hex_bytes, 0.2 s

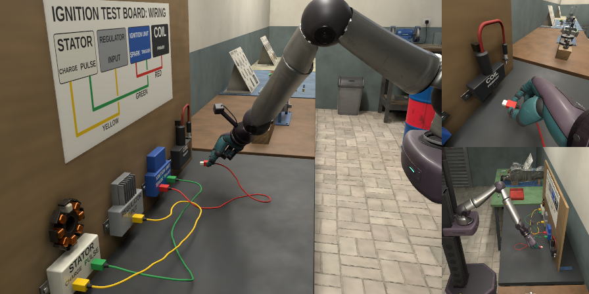R -34 441 1155, -59 81 1, 3 1 100, 4, tips 16 34 123, 16 60 124, 7 45 63, -10 42 56, -22 41 51. Base. Camera 515, 0 32 95, 100 0 0

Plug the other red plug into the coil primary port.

8B28DB89775A8008DFFFF800800800800800800800800800800800800800800800800800800
